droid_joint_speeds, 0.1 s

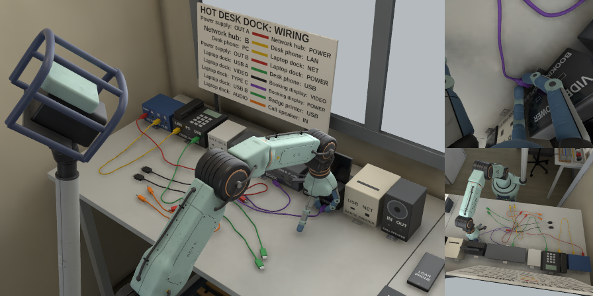R joints 8 28 68 3 63 -11, 621 -80 16, 11 0 -99, 99 3 11, 83, tips 0 -116 124, 14 8 147, -15 9 147. Torso joints 41. Base. Camera -501 -759 1179, 59 56 -58, 65 -76 -7

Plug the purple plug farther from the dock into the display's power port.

[0.00, 0.00, 0.00, 0.00, 0.00, 0.00, 0.45, 0.000, 0.000, 0.000, 0.000, 0.000, 0.000, 0.000, 0.000, 0.000, 0.000, 0.000, 0.000, 0.00]
